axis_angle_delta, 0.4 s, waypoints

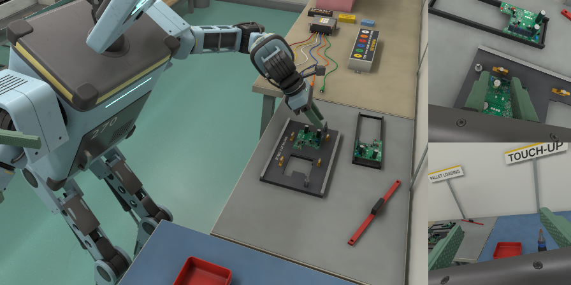R 331 -412 1207, 90 44 -7, 44 -90 -1, 110. L 555 371 920, 60 20 -77, 31 -95 0, 30. Camera 835 -645 1624, -42 66 -62, 84 54 1

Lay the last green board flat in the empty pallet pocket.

right position: 0.0 0.0 0.0
left position: 10.0 -1.3 1.4; rotation: 0.01 0.01 1.00 25.2
